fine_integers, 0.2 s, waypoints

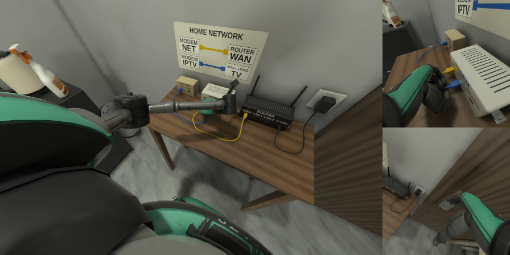R 458 -382 518, 0 1 -100, 100 0 0, 96, tips 15 -12 123, 21 106 124, 4 106 125, -13 107 122, -28 104 102. L 574 197 26, 45 0 -89, -1 -100 0, 10, tips 17 -29 106, 18 -64 108, 6 -44 72, -10 -40 63, -22 -39 57. Base. Head 29 48. Camera 108 37 521, 51 32 -80, 48 -88 -4
45773,-38153,51757,-22167,-22212,-56,9600,1494,-1203,12307,2111,10564,12424,395,10632,12533,-1255,10667,12163,-2815,10435,10223,57395,19700,2633,-30535,187,-7347,1000,1731,-2930,10612,1778,-6436,10779,648,-4424,7180,-979,-4024,6295,-2158,-3918,5710,0,0,0,5011,8460

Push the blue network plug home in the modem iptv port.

45764,-38145,51763,-22168,-22212,-56,9600,1492,-1200,12307,2112,10562,12425,393,10631,12533,-1256,10666,12164,-2816,10434,10224,57391,19715,2637,-30538,183,-7343,860,1771,-3079,10613,1777,-6274,10774,647,-4340,7410,-982,-4042,6572,-2128,-3887,5882,5,-3,0,5009,8459
